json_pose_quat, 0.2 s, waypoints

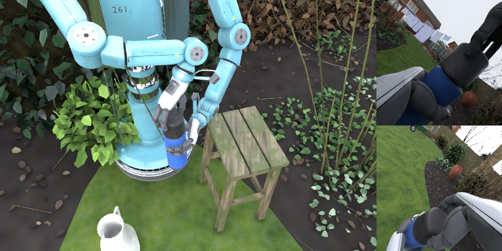R 433 46 840, 0 1 -100, 46 -89 -1, 64, tips 8 7 124, 24 86 126, 4 86 125. L 433 22 730, 8 -100 -5, -100 -8 1, 45, tips 16 -16 123, 21 -79 124, 4 -73 124. Camera 1009 -63 1491, -63 17 -76, 27 96 0
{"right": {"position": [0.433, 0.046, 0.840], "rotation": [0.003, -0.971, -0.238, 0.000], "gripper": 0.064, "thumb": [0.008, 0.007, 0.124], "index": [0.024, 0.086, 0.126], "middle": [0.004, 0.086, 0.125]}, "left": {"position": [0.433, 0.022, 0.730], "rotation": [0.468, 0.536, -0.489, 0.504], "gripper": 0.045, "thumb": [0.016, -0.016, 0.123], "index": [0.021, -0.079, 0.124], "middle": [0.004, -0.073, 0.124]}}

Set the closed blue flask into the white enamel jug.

{"right": {"position": [0.435, 0.044, 0.839], "rotation": [0.001, -0.951, -0.311, -0.001], "gripper": 0.050, "thumb": [0.028, 0.033, 0.121], "index": [0.018, 0.072, 0.125], "middle": [0.003, 0.080, 0.124]}, "left": {"position": [0.434, 0.023, 0.729], "rotation": [0.457, 0.544, -0.480, 0.515], "gripper": 0.046, "thumb": [0.016, -0.015, 0.123], "index": [0.021, -0.080, 0.124], "middle": [0.004, -0.074, 0.124]}}
